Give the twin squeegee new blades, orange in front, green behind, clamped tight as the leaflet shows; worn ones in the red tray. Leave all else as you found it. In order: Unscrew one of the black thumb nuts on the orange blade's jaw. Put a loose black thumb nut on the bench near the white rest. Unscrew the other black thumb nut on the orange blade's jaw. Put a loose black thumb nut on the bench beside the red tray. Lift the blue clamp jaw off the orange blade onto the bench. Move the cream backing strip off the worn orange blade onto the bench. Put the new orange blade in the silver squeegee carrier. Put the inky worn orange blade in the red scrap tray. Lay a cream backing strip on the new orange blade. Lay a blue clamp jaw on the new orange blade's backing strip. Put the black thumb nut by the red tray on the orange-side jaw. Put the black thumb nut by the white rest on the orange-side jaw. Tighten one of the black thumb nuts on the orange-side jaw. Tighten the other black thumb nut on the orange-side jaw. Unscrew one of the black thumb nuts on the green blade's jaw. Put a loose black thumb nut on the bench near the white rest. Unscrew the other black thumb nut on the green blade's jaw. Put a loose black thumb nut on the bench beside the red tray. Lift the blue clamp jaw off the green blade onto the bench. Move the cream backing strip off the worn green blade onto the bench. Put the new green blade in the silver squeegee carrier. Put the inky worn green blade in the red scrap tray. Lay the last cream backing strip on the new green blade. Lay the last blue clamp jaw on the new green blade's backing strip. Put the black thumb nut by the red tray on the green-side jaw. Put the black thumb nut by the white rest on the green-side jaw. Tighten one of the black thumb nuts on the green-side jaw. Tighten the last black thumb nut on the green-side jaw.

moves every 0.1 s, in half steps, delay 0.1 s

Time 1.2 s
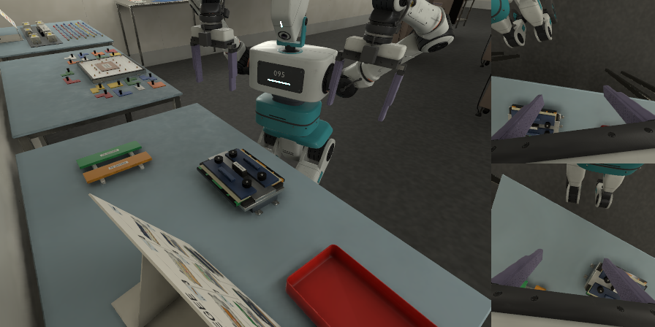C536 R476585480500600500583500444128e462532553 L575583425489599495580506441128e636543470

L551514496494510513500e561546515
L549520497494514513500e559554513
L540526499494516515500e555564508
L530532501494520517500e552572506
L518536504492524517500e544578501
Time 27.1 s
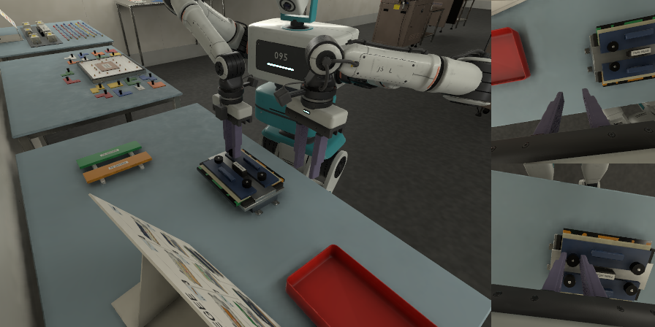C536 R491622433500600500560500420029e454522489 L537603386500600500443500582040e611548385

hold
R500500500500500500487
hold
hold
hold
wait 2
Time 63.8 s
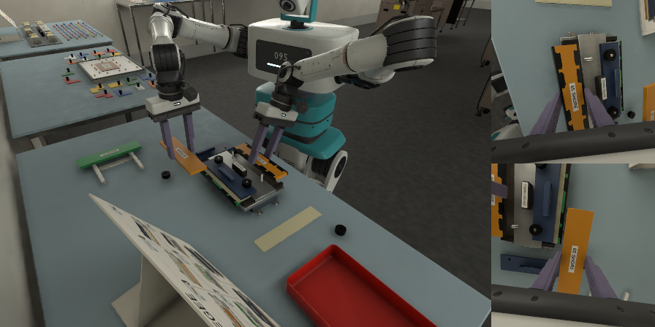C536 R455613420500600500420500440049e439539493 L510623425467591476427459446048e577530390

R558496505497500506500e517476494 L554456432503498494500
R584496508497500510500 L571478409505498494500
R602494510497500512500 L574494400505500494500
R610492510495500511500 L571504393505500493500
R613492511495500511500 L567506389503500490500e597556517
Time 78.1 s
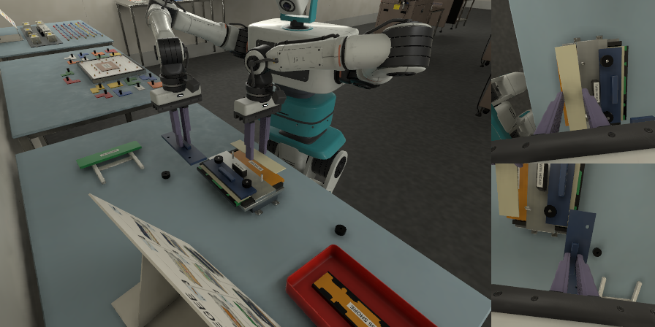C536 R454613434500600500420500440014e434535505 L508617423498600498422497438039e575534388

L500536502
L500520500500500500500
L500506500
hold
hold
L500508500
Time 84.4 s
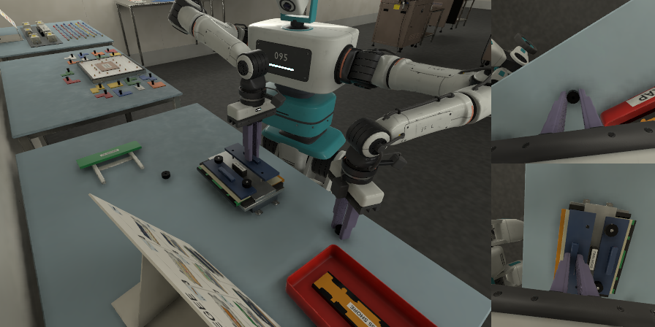C536 R505618422500600500420500440014e459532478 L559636368500600500527500404026e629556391

L500474500
L500472500
L500476502
L500486502
hold
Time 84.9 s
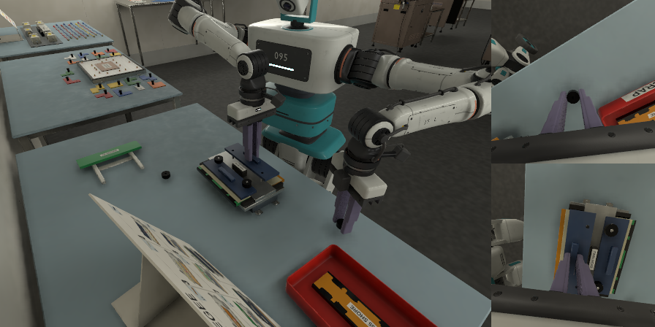C536 R505618422500600500420500440014e459532478 L559630368500600500527500404026e630555391

hold
R500512500
R500524500
R500526502
R500522502
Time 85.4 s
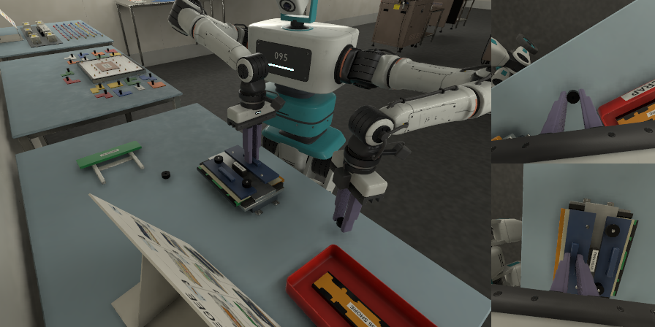C536 R505621422500600500420500440014e459534477 L559630368500600500527500404026e630555391

R500512500
hold
hold
R500502500500500500518
hold
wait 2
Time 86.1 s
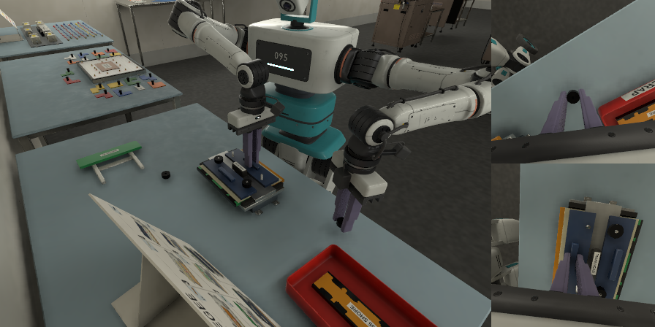C536 R505624422500600500420500440014e459535477 L559630368500600500527500404026e630555391

hold
hold
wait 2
L489494509
L469486525
R498482500500500500508 L445478542
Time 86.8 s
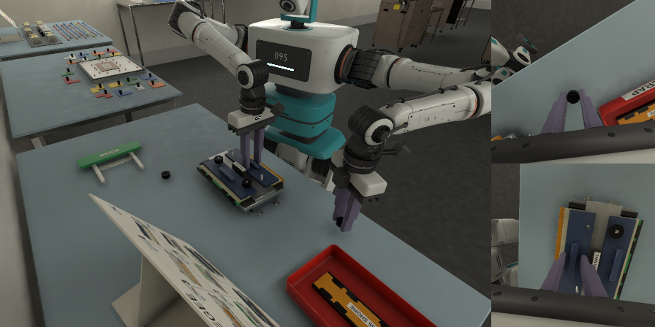C536 R505624422500600500420500440032e459535477 L558629369500600500527500404026e629554391

R498450500 L425470558
R470440501500486500500 L416466567
R421458501500464500500e455492537 L411466570
R383484501500446500500e436512545 L411466570
R369506503500434500500e432528547 L414466569
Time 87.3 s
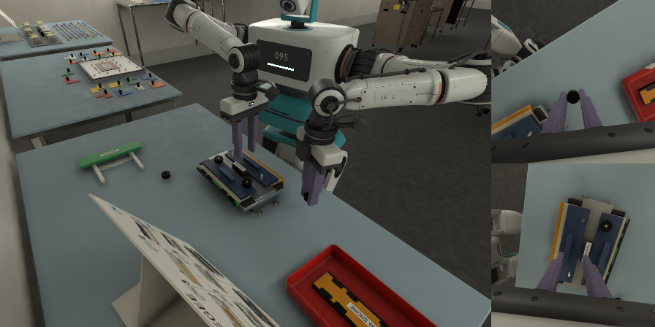C536 R497614422500600500428500430040e454532482 L538621384500600500527500404026e612546386

R367518501500430500500e439536543 L418470563
R369520501502428500500 L427476556
R375520502500428500500 L438486549e431476506
R381520503500434502500 L449500540
R395524502500444502500 L465512526
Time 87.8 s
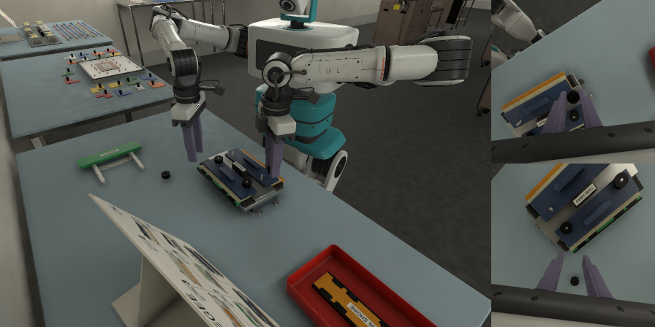C536 R461617423501600500486500401040e438541494 L517614401500600500527500404026e589537385

R415528500500456502500 L485522512
R440532499500466502500 L496522504
R464536500500476502500
R482528500500486502500
R492512499
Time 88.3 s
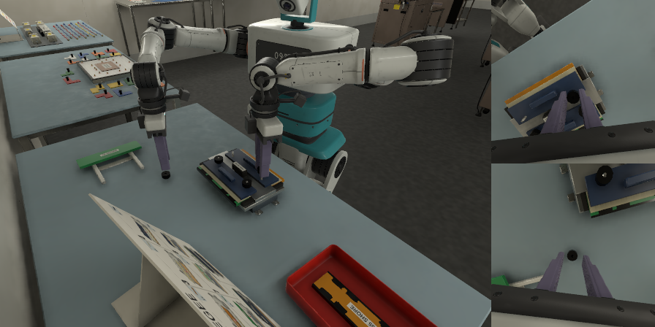C536 R440626423501600500524500403040e433549498 L512618405500600500527500404026e583538385

hold
R502500500500500500500
hold
R500510500 L500502498
R500530498 L500504498
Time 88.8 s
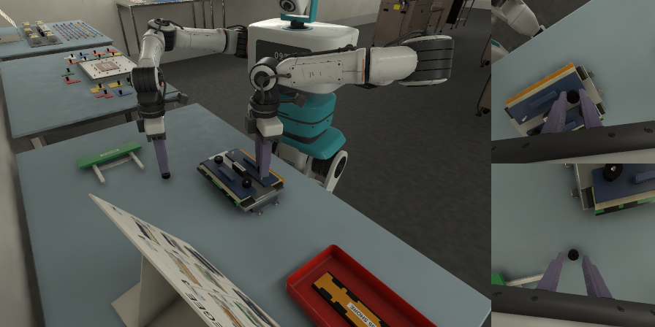C536 R439627423500600500527500404040e433550498 L512618405500600500527500404026e584538385

R502540498 L500506500500524500500
R502536500 L500508500500566500500e498510496
R502526500500500500476 L500506500498570500500e496508498
R500512500 L500504500498536500500
L500502500500510500500
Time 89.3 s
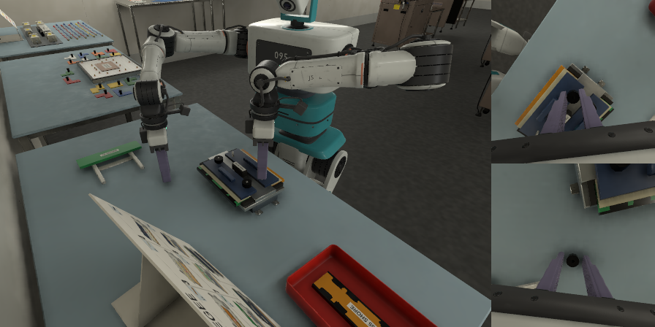C536 R440636423500600500527500404040e433554497 L512620405500600500489500401026e583540384

hold
hold
hold
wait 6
R500492500
R500478500
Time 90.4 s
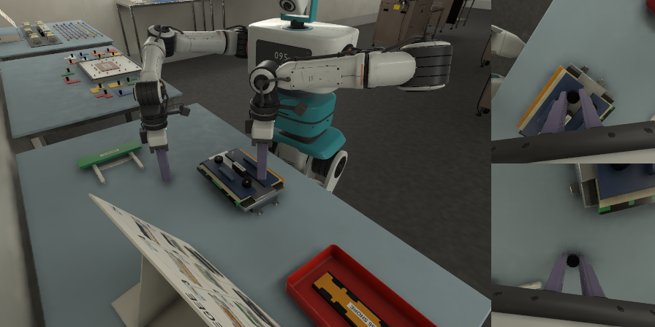C536 R440636423500600500527500404025e433554497 L512620405500600500487500401026e583540384

R500472500
R500472500
R500480500
R500492500
hold
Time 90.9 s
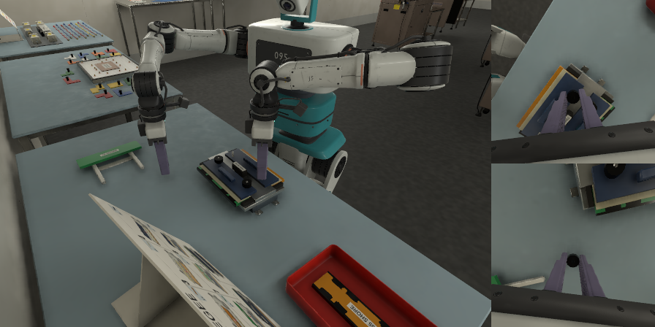C536 R440630423500600500527500404025e433552497 L512620405500600500487500401026e583540384

hold
hold
L500512500
L500522500500508500500
L500516500500544500500
L500506500500584500500e500512496
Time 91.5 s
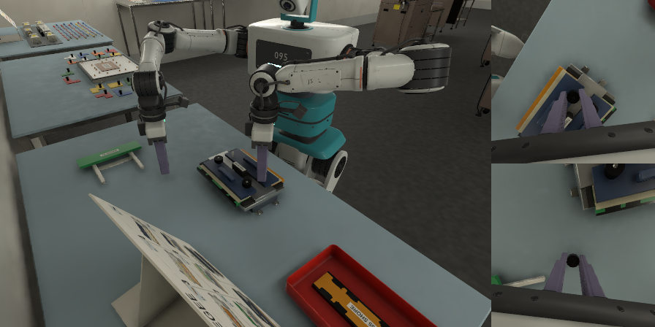C536 R440630423500600500527500404025e433552497 L512622405500600500485500401026e583542384

L500504500500602500500
L500504500500598500510
L500504500500562500503e500506498
L500504500500522500500
hold
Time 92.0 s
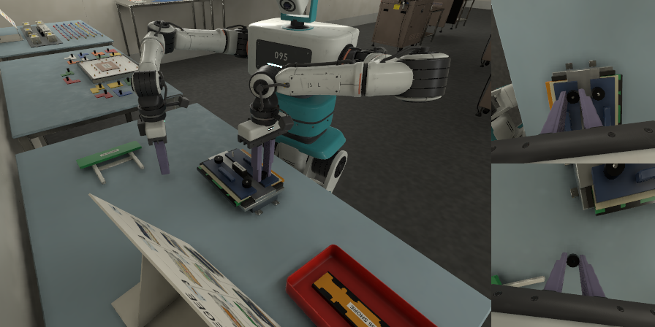C536 R440630423500600500527500404025e433552497 L512623405500600500421500439031e583544383

hold
hold
hold
hold
L494498515
L487496529
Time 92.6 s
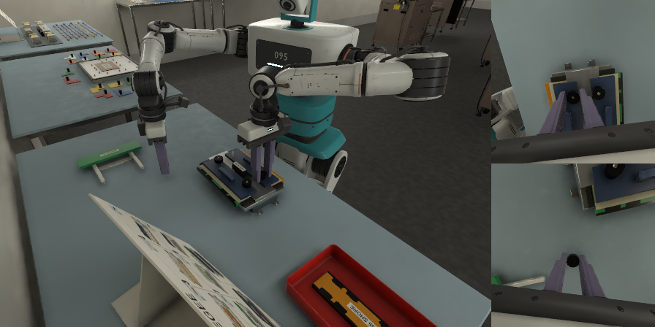C536 R440630423500600500527500404025e433552497 L512623405500600500420500440029e583544383

L484498518
L488498497
L510500467
L534500450
L535500462
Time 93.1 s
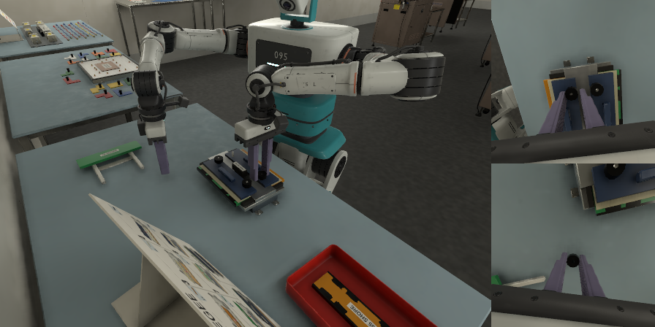C536 R440630423500600500527500404025e433552497 L512623405501600501420501440029e581545383

L519500494
L490502533e479488506
Re502494500 L466500550
L467500539
L481500506
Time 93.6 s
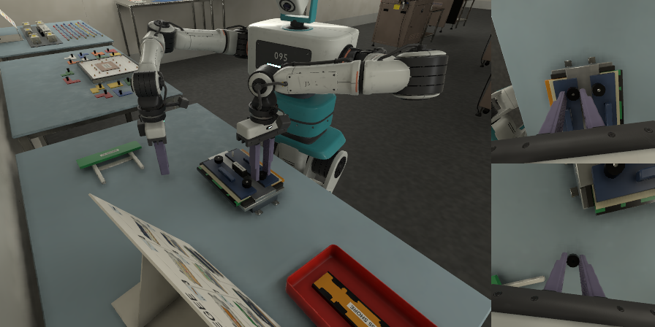C536 R439630423500600500527500404025e433551497 L510623408500600500420500440029e582544383

L510500467
L534502448
L535502462
L519502494
L488500533
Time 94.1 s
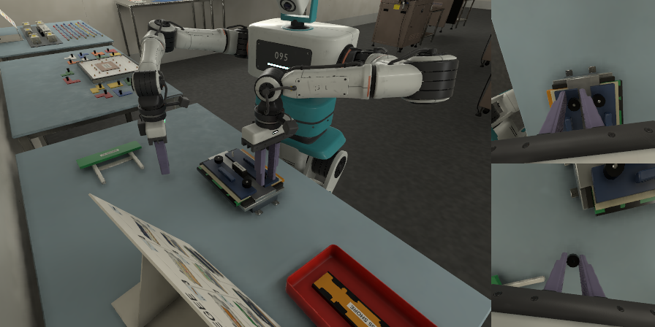C536 R440630423500600500527500404025e433551497 L515623401500600500420500440029e587545383

L464498550
L467500541e455488507
L483500506
L510500467
L534502448
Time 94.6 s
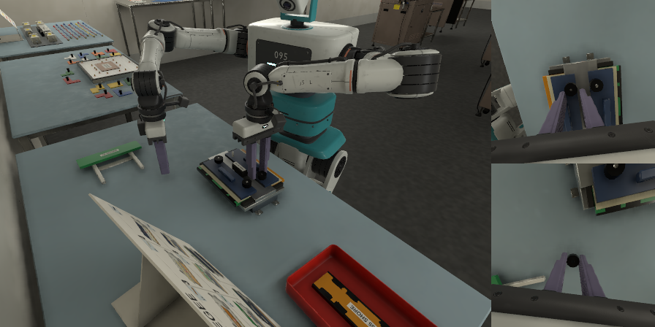C536 R440630423500600500527500404025e433551497 L510623408500600500420500440029e579544384

L533500461
L519500494
L490500533
L464500550
L465500538
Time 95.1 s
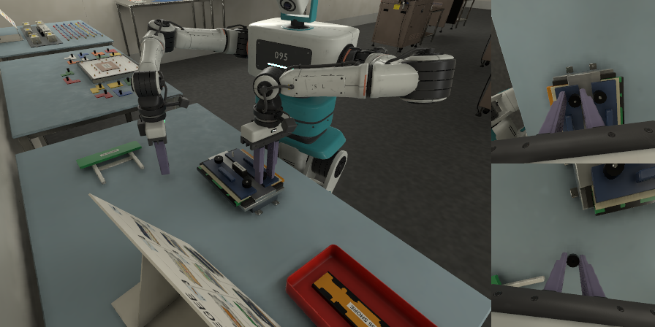C536 R440630423500600500527500404025e433551497 L513623405500600499420499440029e585545383

L481498506e481494504
L510500469e520498498
L534500450e549506494
L535500460
L519500494
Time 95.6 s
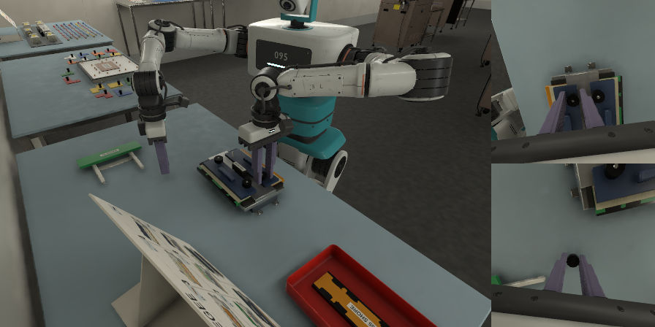C536 R440630423500600500527500404025e433551497 L514623402500600500420500440029e584545383

L490500533
L464500550
L465500538
L481500506
L510500467
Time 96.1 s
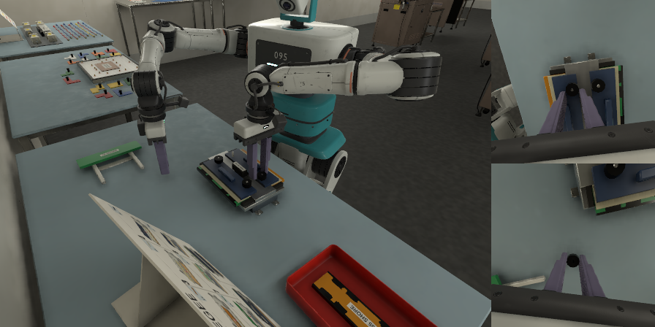C536 R440630423500600500527500404025e433551497 L509623408500600500420500440029e580544383

L534500450e547502495
L535500462
L519500494
L490500533
L464500552
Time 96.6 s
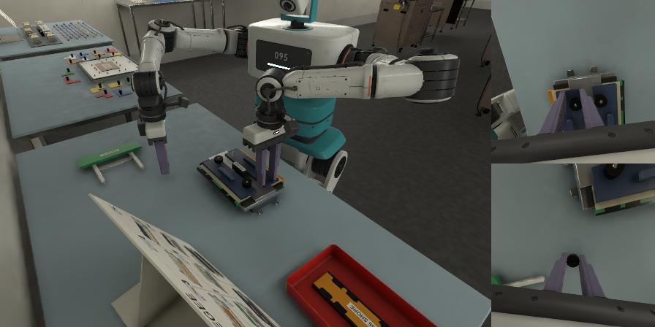C536 R440630423500600500527500404025e433551497 L515623402500600500420500440030e587545383

L465500538
L481500504
L512500467
L534500450e549504494
L533500461e543500497
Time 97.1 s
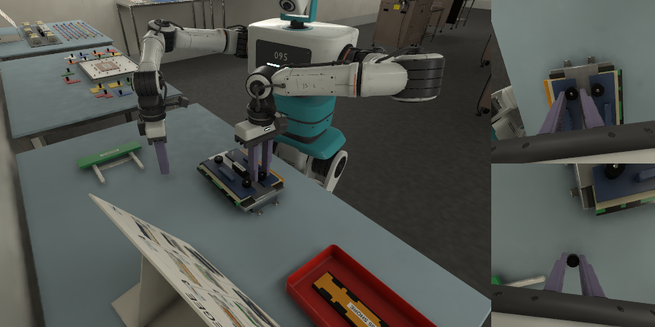C536 R440630423500600500527500404025e433551497 L512623405501600500420501440029e581545383

L519500494
L490500533
L466500550
L465498538
L481498506
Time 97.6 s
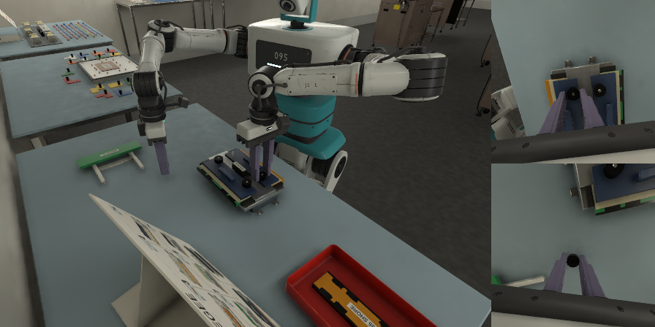C536 R440630423500600500527500404025e433551497 L510623408500600499420500440029e582545383

L510500467
L534502450e549504494
L535502462
L519502492
L490500531
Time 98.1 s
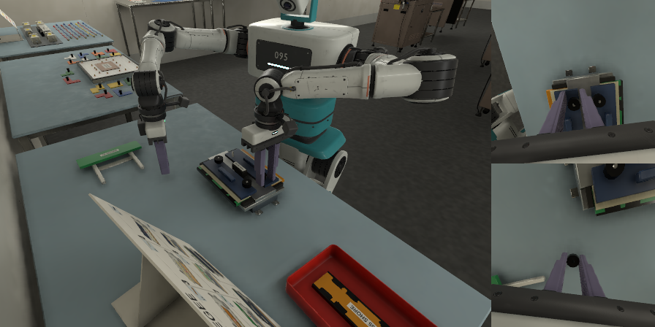C536 R440630423500600500527500404025e433551497 L515624402500600500420500440029e586545383

L466498550
L461500546
L479500512
L510500469
L536500450e551504494
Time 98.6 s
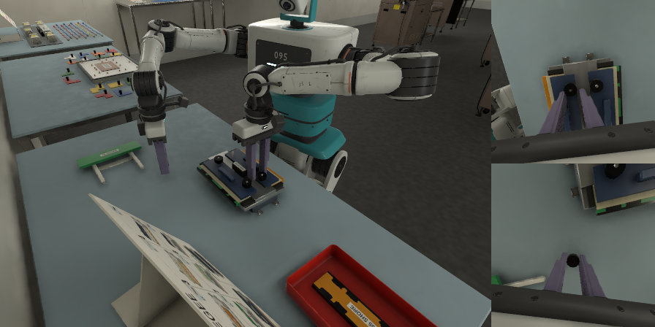C536 R440630423500600500527500404025e433551497 L509623408500600500420500440030e579545384

L537500456
L519502492
L490502531
L466498550
L466500548
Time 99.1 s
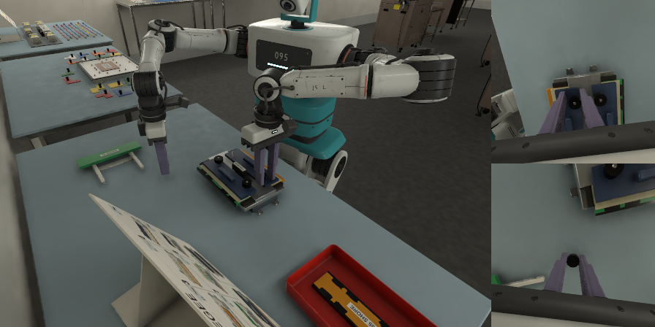C536 R440630423500600500527500404025e433551497 L513624404500600499420499439030e586545383

L484500518
L503500488
L517500474
L514500481
L505500494
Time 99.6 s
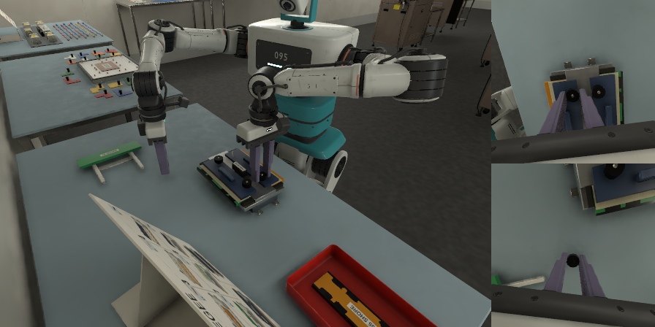C536 R440630423500600500527500404025e433551497 L512624405500600500420500440029e582545383

hold
hold
L500500500500500500471
hold
hold
hold
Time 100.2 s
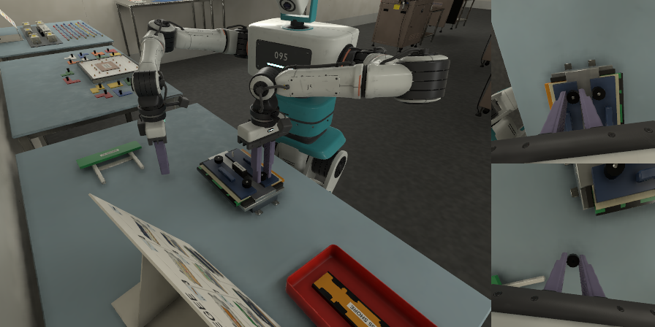C536 R440630423500600500527500404025e433551497 L512624405500600500420500440026e583545383

L500500500500508500500
L500500500500544500500e500500500
L500500500500584500500
L500500500500604500500e500508498
L500500500500606500500
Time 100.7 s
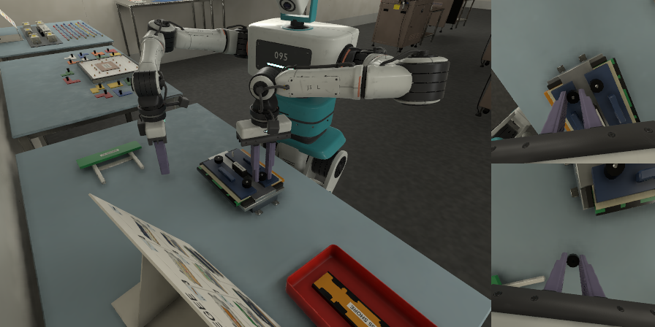C536 R440630423500600500527500404025e433551497 L512624405500600500402500479025e583546383

L500500498500608500500e500508498
L500500500500602500500
L500500502500566500500
hold
hold
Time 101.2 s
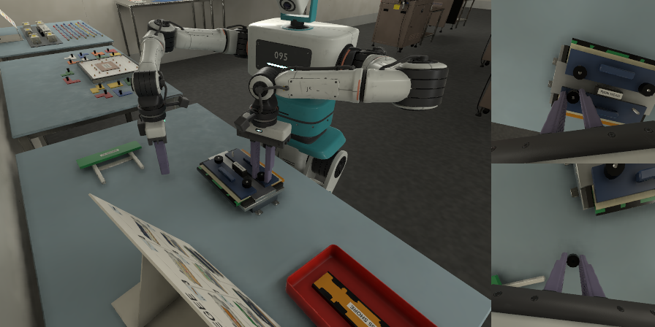C536 R440630423500600500527500404025e433551497 L512624405500600500414500552026e583548382

L500500500500504500500
hold
hold
L500500500500546500500
L500500500500584500500e502506498
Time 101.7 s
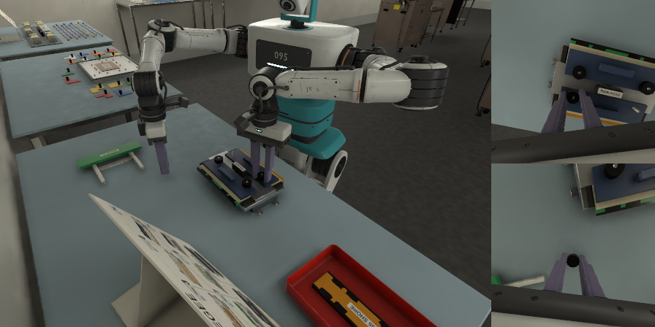C536 R440630423500600500527500404025e433551497 L512624405500600500417500556026e583548382

L500500500500562500500
L500500500500522500500
hold
hold
L502500500500548500500
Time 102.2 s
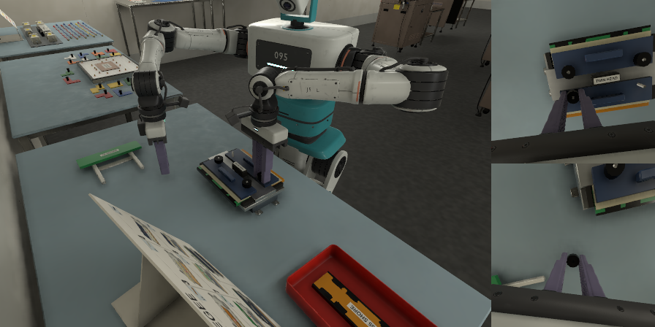C536 R440630423500600500527500404025e433551497 L512624405500600500442500581024e583549382

L502500500500586500500e502508498
L500500500500564500500
hold
L500500500500508500500
hold
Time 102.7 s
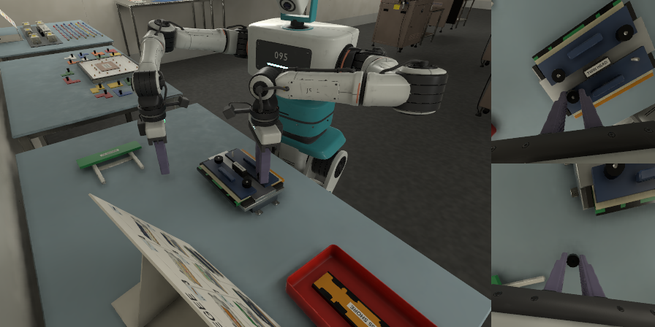C536 R440630423500600500527500404025e433551497 L512624405500600500478500598026e583551382

hold
L500500500500502500512
hold
hold
hold
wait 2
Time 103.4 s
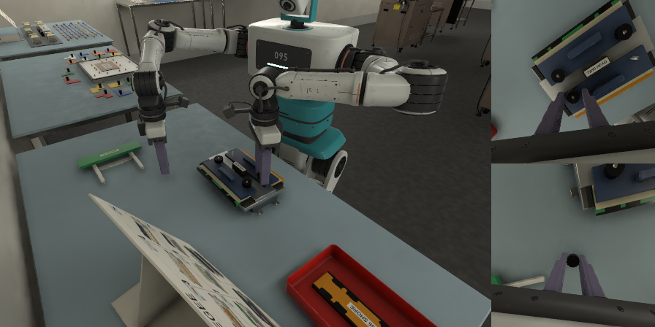C536 R440630423500600500527500404025e433551497 L512624405500600500480500598038e583551382

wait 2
R502496500
R516470504
R537446508 L500496500500500500503
R573442514 L500470500
R606450520 L503444492500498500500
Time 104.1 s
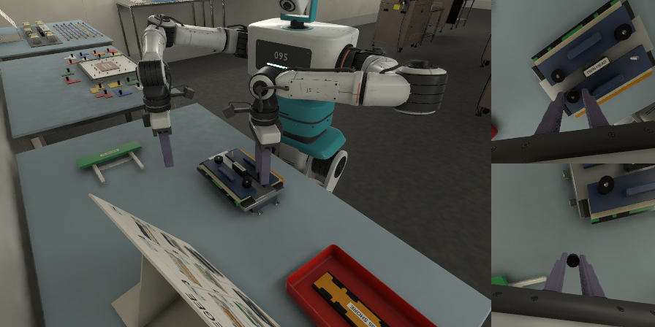C536 R446622424500600500527500404025e433547498 L512622405500600500480500598038e583550382

R622462524 L521446460500484500500e534476504
R626474524 L539460426500470500500e554484502
R620482524 L544482410500466500500
R606486520500498498500 L542498412500466500500
R587498518e527482477 L539506422500470500500
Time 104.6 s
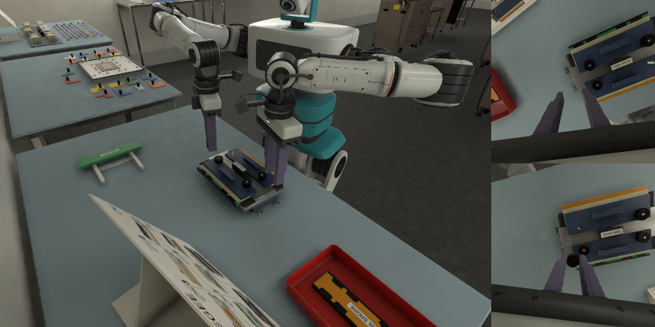C536 R478614430499600500527500404025e438538495 L520612389500600500459500591041e593547382

R569510514 L534506435498476500500
R542522507 L524504450498482500500
R518528504 L516502462500488498500
R504520500 L508502479
L503502494498498500500
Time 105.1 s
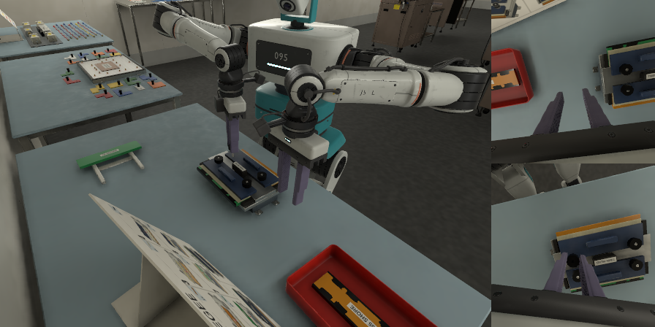C536 R491618433500600500527500404025e443537489 L527613374500600501443499582041e601550382

hold
hold
R498502500
R498506500500508500500
R500508500500546500500
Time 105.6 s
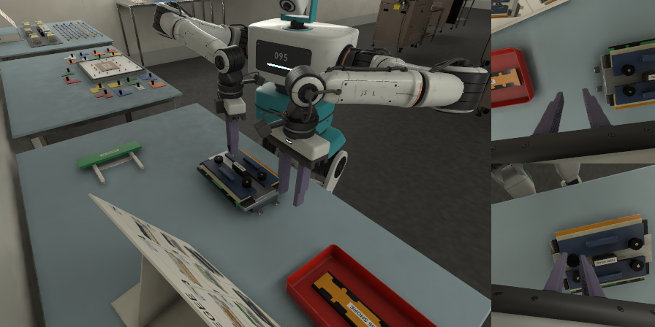C536 R491619433500600500527500404025e443538489 L527613374500600500443500582041e602550382

R500508500500576500500
R500506500500556500500
R500502500500520500500 L500500500
hold
hold
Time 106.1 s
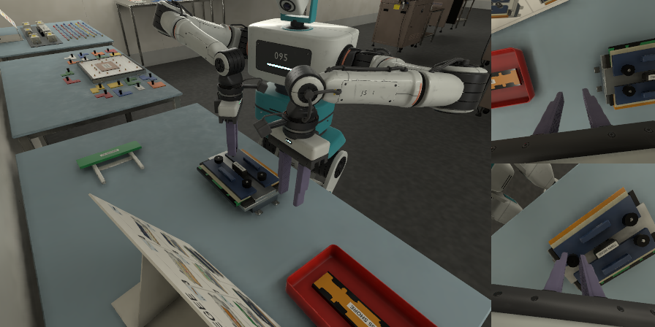C536 R491620433500600500487500401025e444537489 L527613374500600500443500582041e602550382

R498512500
R498522500500508500500
R500518500500546500500e506490497
R498506500500584502500
R498506500500602500500
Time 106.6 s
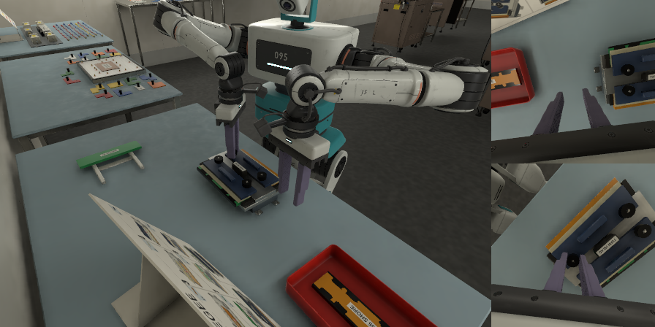C536 R491622433500600500465500406025e444536489 L527613374500600500443500582041e602550382

R498506500500598500510
R498506500500562500504
hold
hold
hold
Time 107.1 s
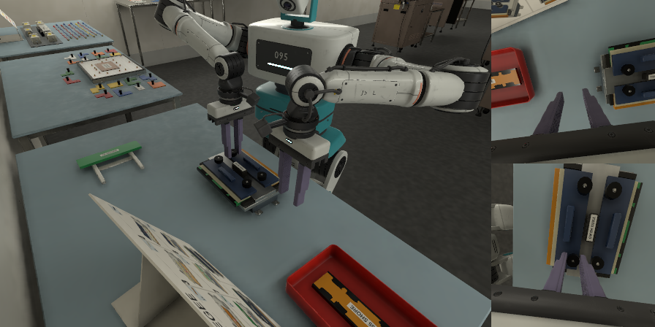C536 R491623433500600500420500440029e446532489 L527613374500600500443500582041e602550382

R502500500500500500500
hold
hold
hold
R492498517
R486496531
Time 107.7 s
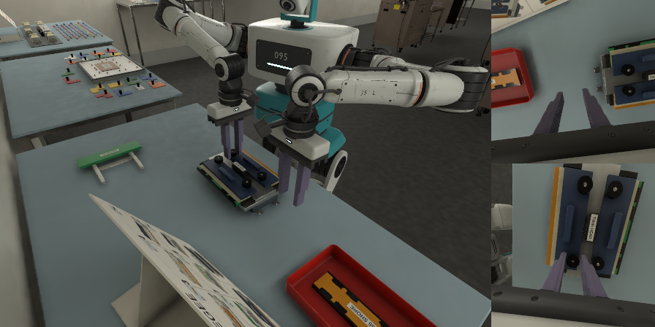C536 R491623433500600500420500440029e446533489 L527613374500600500443500582041e602550382

R482498518
R488498497
R510500465e523500472
R534500448e542502452
R533500461
